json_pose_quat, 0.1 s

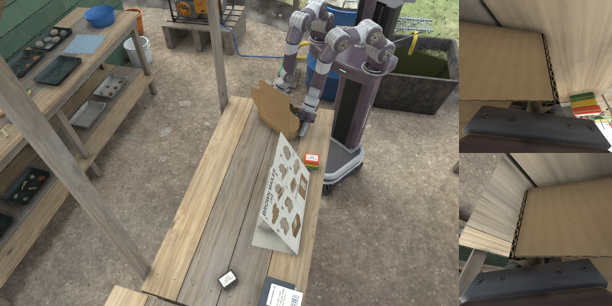R 519 -116 25, 53 -10 -84, -4 99 -14, 27. L 509 132 27, 53 14 -84, -5 99 14, 27. Base. Camera 1428 930 1288, -33 -56 -76, -80 59 -8
{"right": {"position": [0.519, -0.116, 0.025], "rotation": [0.272, -0.039, 0.959, -0.064], "gripper": 0.027}, "left": {"position": [0.509, 0.132, 0.027], "rotation": [0.275, -0.003, 0.959, 0.072], "gripper": 0.027}, "base": [0.000, 0.000, 0.000]}

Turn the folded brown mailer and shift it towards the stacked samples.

{"right": {"position": [0.521, -0.117, 0.015], "rotation": [0.285, -0.040, 0.955, -0.066]}, "left": {"position": [0.511, 0.134, 0.014], "rotation": [0.281, -0.001, 0.957, 0.072]}}
